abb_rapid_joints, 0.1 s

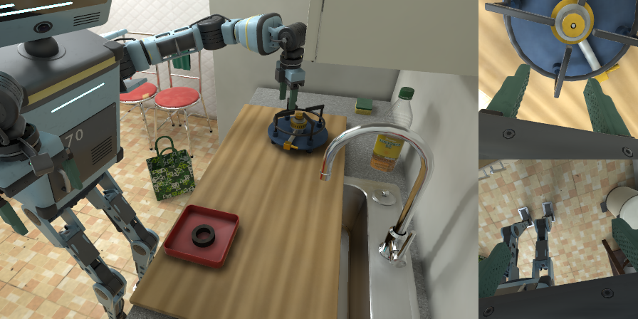R joints 5 133 31 127 132 -75 48, 334 -275 265, 0 0 -100, 0 -100 0, 110. L joints 122 49 -98 67 -83 97 -119, 569 425 185, -1 1 -100, 69 -72 -2, 60. Torso joints 473. Base. Camera 819 -487 669, -34 71 -62, 91 41 -2
T_ROB_R: MoveAbsJ [5.0,133.2,31.2,126.6,131.8,-75.4,48.0], vmax, fine, tool0;
T_ROB_R: g_MoveTo 110.0;
T_ROB_L: MoveAbsJ [121.8,49.3,-98.5,66.7,-82.8,96.8,-119.3], vmax, fine, tool0;
T_ROB_L: g_MoveTo 59.7;
Set_torso [473.3];
Set_base [0.0,0.0,0.0];

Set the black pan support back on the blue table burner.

T_ROB_R: MoveAbsJ [5.0,133.2,31.2,126.6,131.8,-75.5,48.0], vmax, fine, tool0;
T_ROB_L: MoveAbsJ [124.5,55.0,-97.3,78.9,-81.9,99.4,-112.6], vmax, fine, tool0;
